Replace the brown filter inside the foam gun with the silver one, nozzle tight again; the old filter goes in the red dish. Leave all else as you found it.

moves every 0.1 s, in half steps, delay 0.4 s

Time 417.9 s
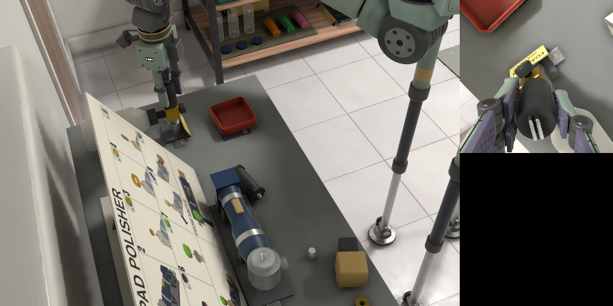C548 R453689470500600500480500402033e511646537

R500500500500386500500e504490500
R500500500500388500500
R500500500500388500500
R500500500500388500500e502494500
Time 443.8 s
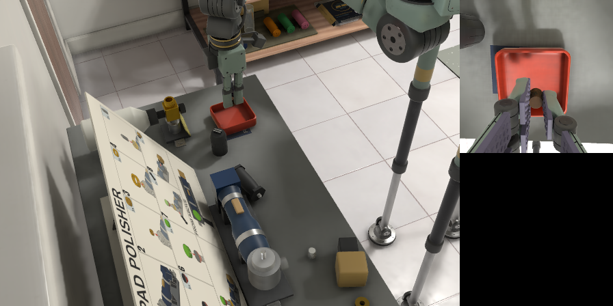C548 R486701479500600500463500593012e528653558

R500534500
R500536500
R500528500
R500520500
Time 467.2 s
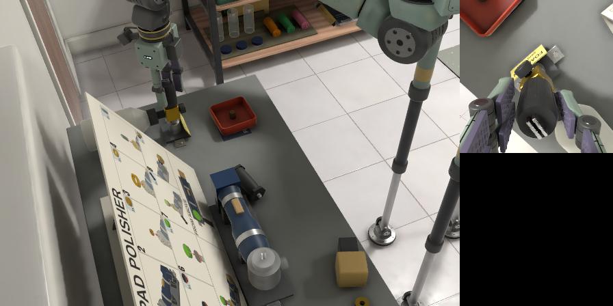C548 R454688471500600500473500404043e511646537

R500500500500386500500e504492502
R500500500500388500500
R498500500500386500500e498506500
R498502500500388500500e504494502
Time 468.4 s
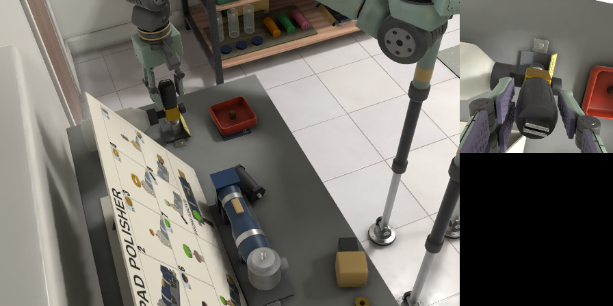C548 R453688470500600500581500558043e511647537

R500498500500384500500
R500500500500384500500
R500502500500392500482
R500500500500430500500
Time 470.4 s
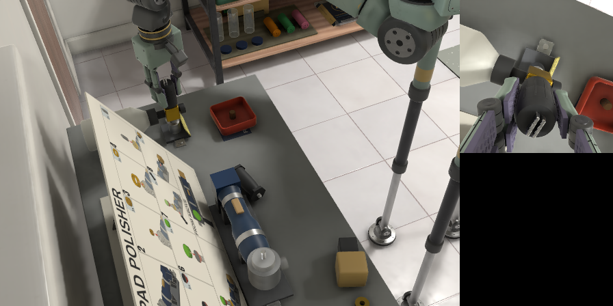C548 R454688470500600500583500556033e513642537

R500500502500614500500e498504500
R500500502500614500500e498508502
R500500502500612500500
R502500502500614500500e500502502
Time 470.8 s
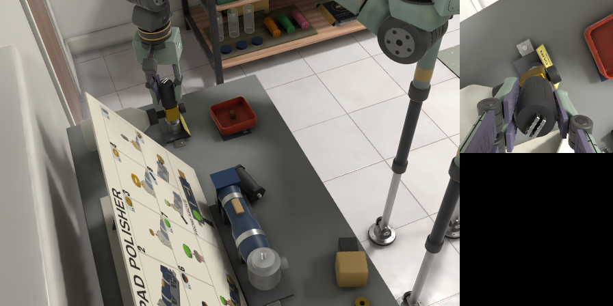C548 R453688470500600500597500477033e514637537

R502500502500614500500
R502500502500614500500e502498502
R502500502500616500500e500504502
R502500502500612500500
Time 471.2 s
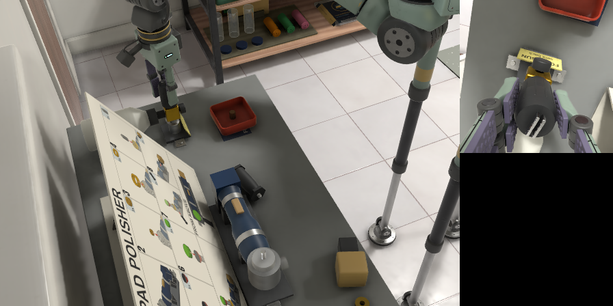C548 R453688470500600500549500413033e514637536

R502500502500612500500e498508502
R502500502500614500500
R502500500500614500500e502498502
R502500500500614500500e498506502
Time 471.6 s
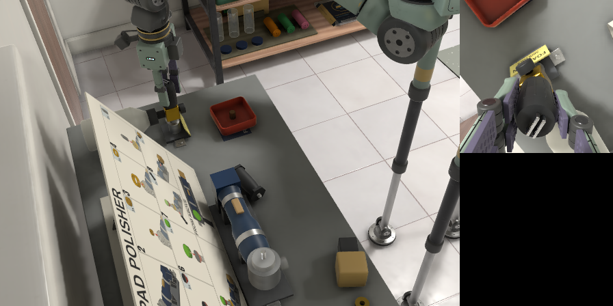C548 R453688470500600500468500405033e514637536

R502500500500614500500
R502500500500616500500
R502500500500608500500e510476496
R502500500500568500500
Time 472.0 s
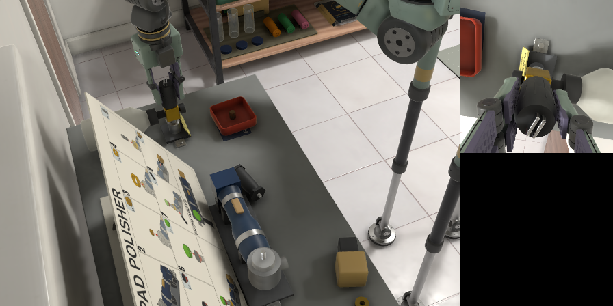C548 R453688471500600500409500459033e515636536

hold
hold
hold
R500500498500500500510
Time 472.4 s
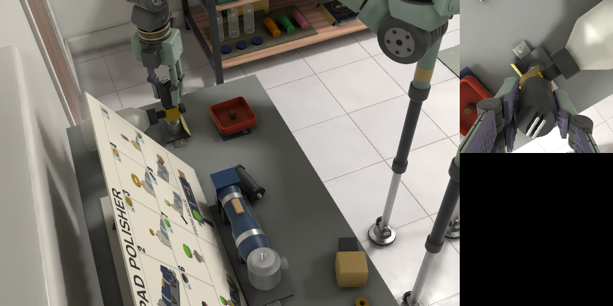C548 R453688471500600500406500535033e516634536

R500500498500498500500
R500500500
R500500500500490500500
R500500500500454500500
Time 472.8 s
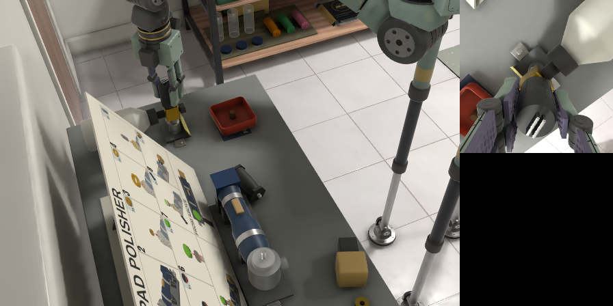C548 R453688471500600500408500540033e516633536

R500500500500412500500
R500500500500392500500
R500500500500386500500
R500500500500386500500
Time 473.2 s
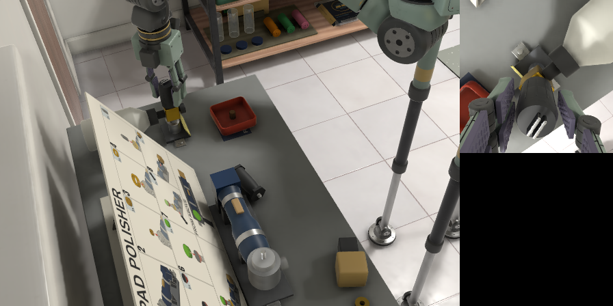C548 R453688470500600500406500533043e516633536

R500500500500388500500
R500500500500386500500
R500500500500386500500e490532504
R500502500500388500500
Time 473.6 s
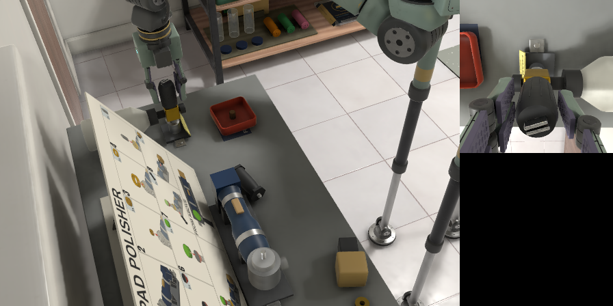C548 R453688471500600500409500458043e514638537

R500502500500384500500
R500500500500386500500e500506502
R500500500500386500500e504490500
R500500500500388500500
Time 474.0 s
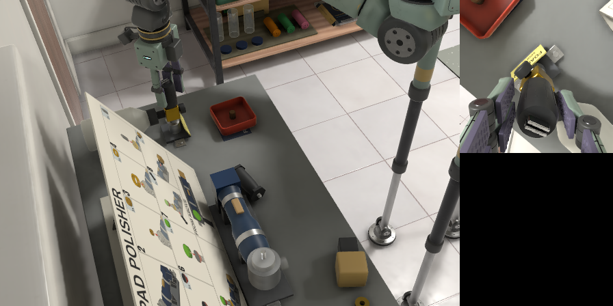C548 R454688471500600500470500405043e512644537

R500500500500386500500
R500500500500386500500e500500500
R500500500500384500500
R500498500500386500500
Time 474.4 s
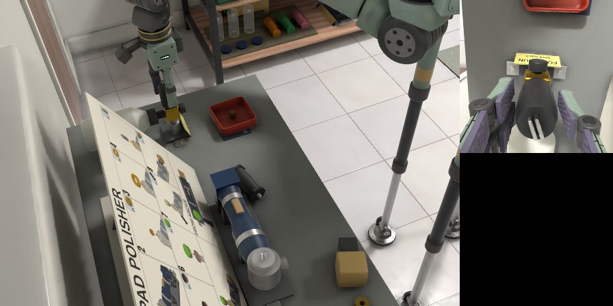C548 R454688471500600500550500413043e511646537

R500500500500388500500e502498502
R500502500500386500500e506486502
R500500500500386500500
R500500500500388500500e498508500
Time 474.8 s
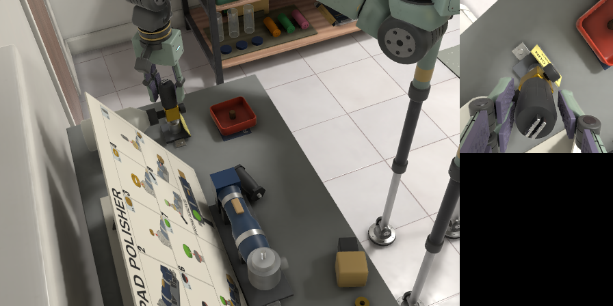C548 R454688470500600500598500478043e511647537

R498500500500386500500e502494500
R500500500500388500500
R500498500500386500500
R500500500500386500500e502494500
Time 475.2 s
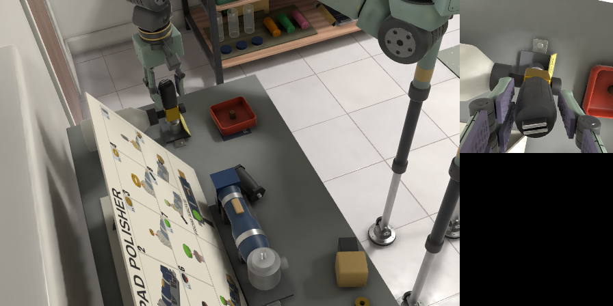C548 R454688470500600500582500557043e511647538

R500500500500386500500
R500500502500386500500e500502500
R500502500500394500482
R500502500500432500500
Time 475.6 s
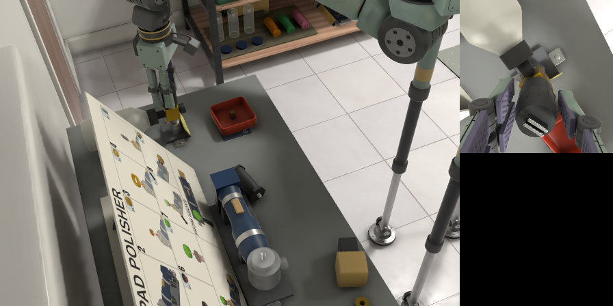C548 R453688470500600499514500599043e511648538

R500498500500474500500
R500498500
R500500500500508500500
R500500500500546500500
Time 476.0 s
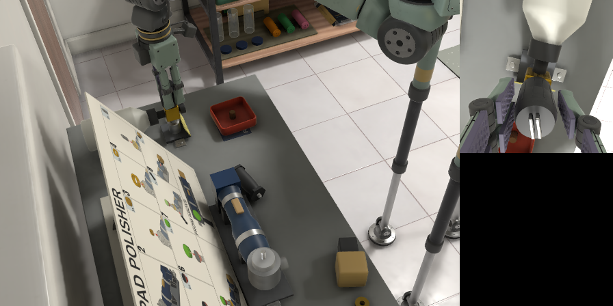C548 R453689471500600500441500581042e511648538

R500500500500588500500
R500500500500610500500
R500500500502614500500
R500500500502616500500
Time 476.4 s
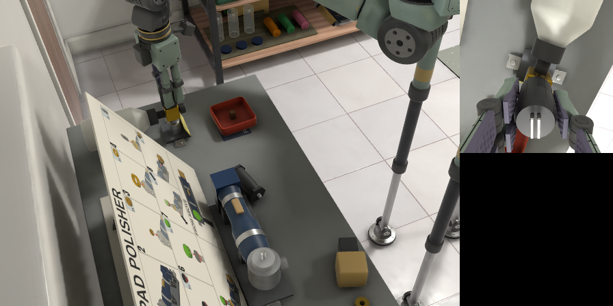C548 R453688471500600500441501581033e510649537

R500500500500614500500
R500500500500614500500
R500500500500612500490
R500500500500616500500
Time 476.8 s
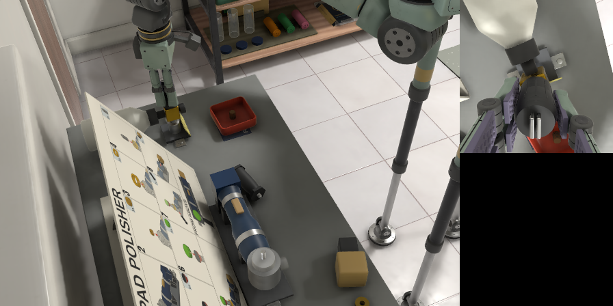C548 R454688471500600500515500599033e512645538

R500500500500616500500e504482496
R500500502500614500500e500494498
R500500502500614500500e500496498
R500500502500614500500e498506500
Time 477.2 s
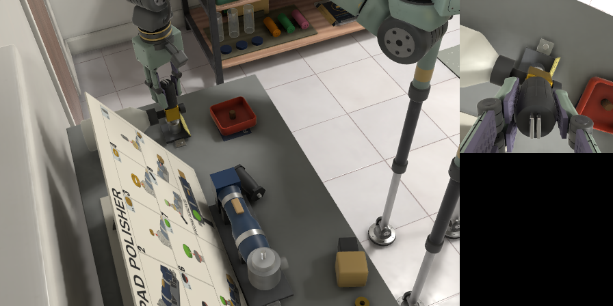C548 R454689470500600500583501556033e514640537

R500500502500614500500
R500500502500614500500e500500500
R500500502500612500500e498506502
R500500502500612500500
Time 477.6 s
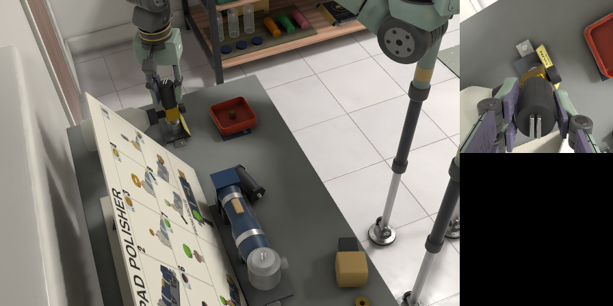C548 R453689470499600500597500476033e514637537

R502500502500616500500e500500500
R502500502500616500500
R502500502500614500500e500506504
R502500502500616500500e498508504
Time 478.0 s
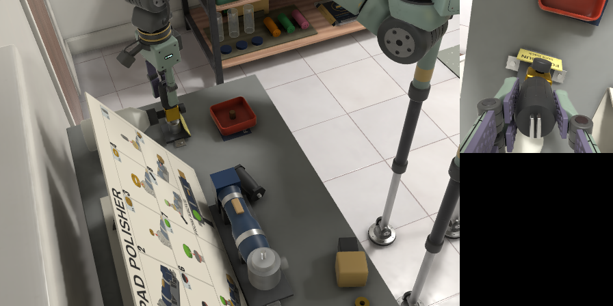C548 R453689470500600500557500418033e514638537

R502500502500614500500
R502500502500614500500e502502502
R502500500500614500500e502504504
R502500500500614500500e504496502
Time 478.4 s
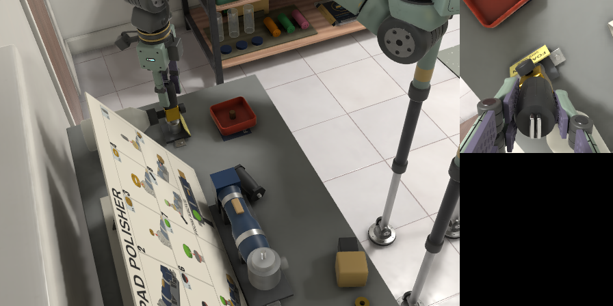C548 R453689470500600500467500406033e514637536

R502500500500614500500e500502502
R502500500500614500500
R502500500500608500500
R502500500500570500500
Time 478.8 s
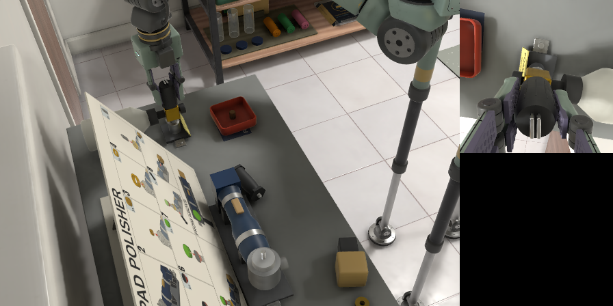C548 R453689471500600500413500451033e514638536

hold
hold
hold
R500500500500500500510
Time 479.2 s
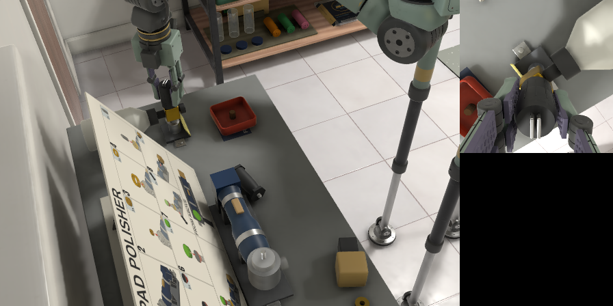C548 R453689471500600500407500536033e515635536

R500500500500498500500
hold
R500500498500490502500
R500500500500454502500e494516504
R500498500500412500500
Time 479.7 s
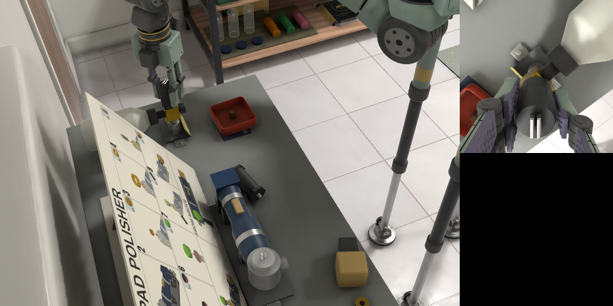C548 R453689471501600500409500541033e515634536

R500500500500390498500
R500500500500386500500
R500500500500386500500
R500500500500384500500
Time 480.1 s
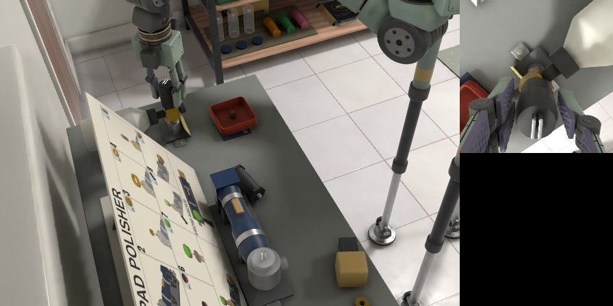C548 R453689471500600500404500528043e515635536

R500500498500386500500e488530500
R500502500500386500500
R500500500500388500500
R500500500500388500500
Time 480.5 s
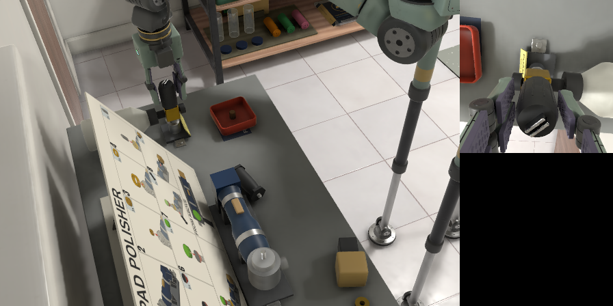C548 R453689471500600500414500449043e513641537

R500500500500384500500e502494500
R500502500500386500500
R500500500500388502500
R500500500500388500500e502494500
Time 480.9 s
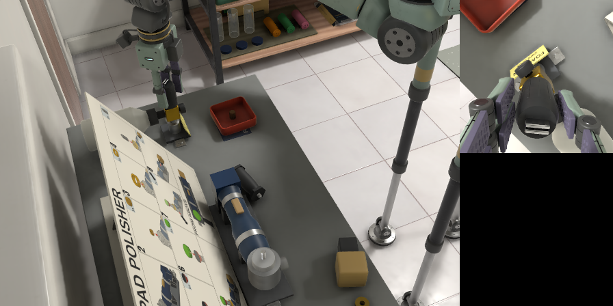C548 R453689471500600500478500402043e511647537

R500500500500384500500
R500498500500384500500
R500500500500388500500e500500500
R500502500500388500500e504488500
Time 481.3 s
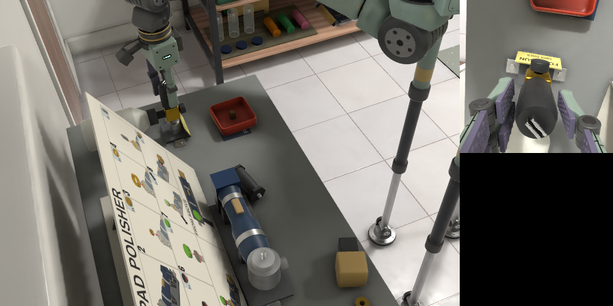C548 R453689470500600500548500413043e511648537

R502500500500386500500
R500500502500386500500
R498500500500388500500e502496500
R500500500500386500500
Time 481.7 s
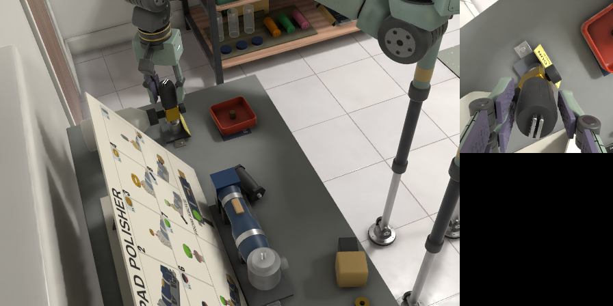C548 R453689470500600500597500478043e511647537

R502498500500386500500e498500498
R500500500500388500500e500498500
R498500500500386500500e504488500
R500500500500392500482
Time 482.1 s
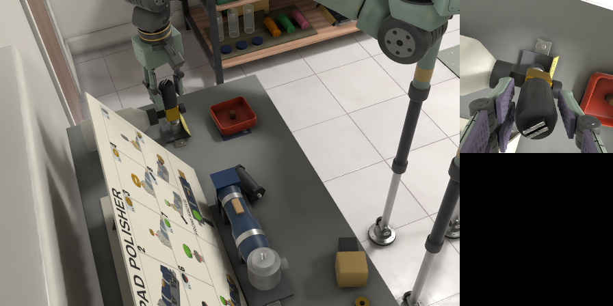C548 R453689471500600500582500557043e511648538

R500500500500430500500
R500500500500472500481
hold
R500500500500508500500
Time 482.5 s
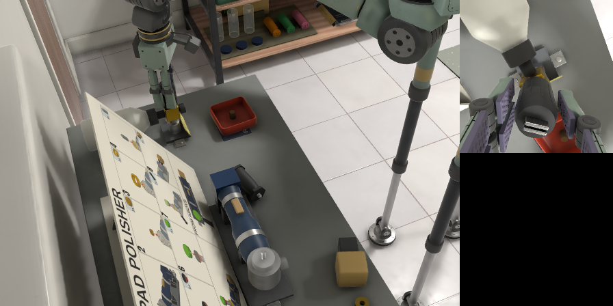C548 R453689470500600500504500600043e511647538

R500500500500546500500
R500500500500586500500
R500500500500608500500
R500500500500612500500
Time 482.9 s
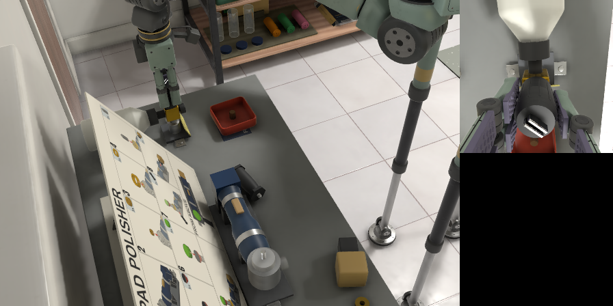C548 R453689471500600500473500596034e511648538

R500500500500612500500
R500500500500612500500
R500500500500612500500
R500500500500614500500
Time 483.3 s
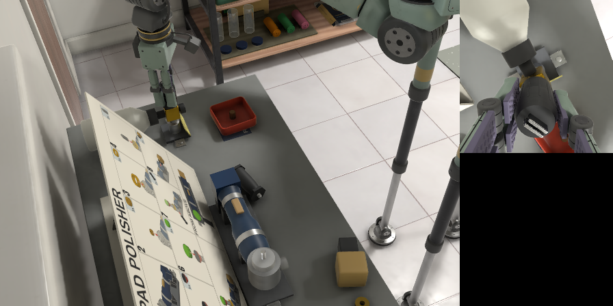C548 R453689470500600500515500599033e512645538

R500500502500612500500e502490498
R500500502500612500500
R500500502500614500500e502494498
R500500502500612500500e498506500
